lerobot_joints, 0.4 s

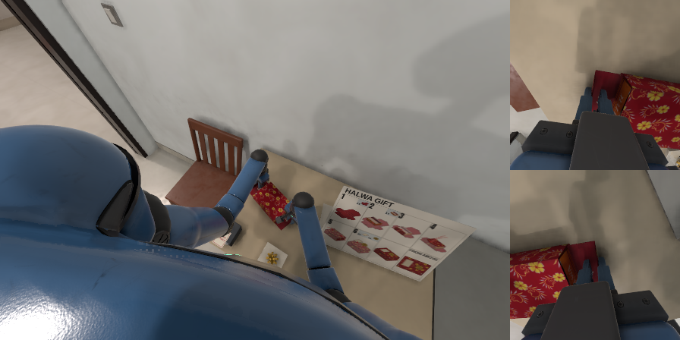R joints -31 5 88 1 -91 58, 415 -12 15, 2 3 -100, -46 -89 -4, 15. L joints -1 15 75 2 -91 -26, 524 202 15, -1 -3 -100, -45 -89 3, 15. Torso joints 733. Base. Camera 94 29 866, 49 23 -84, 42 -91 0
{"right_j1.pos": -30.7, "right_j2.pos": 4.6, "right_j3.pos": 88.3, "right_j4.pos": 1.0, "right_j5.pos": -91.1, "right_j6.pos": 58.0, "right_grip.pos": 16, "left_j1.pos": -1.0, "left_j2.pos": 15.1, "left_j3.pos": 74.7, "left_j4.pos": 1.5, "left_j5.pos": -90.6, "left_j6.pos": -26.0, "left_grip.pos": 16, "t1.pos": 733.3, "forward.pos": 0.0, "left.pos": 0.0, "turn_left.pos": 0.0}

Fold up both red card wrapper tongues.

{"right_j1.pos": -31.0, "right_j2.pos": 4.9, "right_j3.pos": 90.0, "right_j4.pos": 1.1, "right_j5.pos": -92.8, "right_j6.pos": 58.2, "right_grip.pos": 15, "left_j1.pos": -1.3, "left_j2.pos": 14.6, "left_j3.pos": 77.3, "left_j4.pos": 1.8, "left_j5.pos": -92.8, "left_j6.pos": -25.7, "left_grip.pos": 15, "t1.pos": 733.3, "forward.pos": 0.0, "left.pos": 0.1, "turn_left.pos": 0.0}
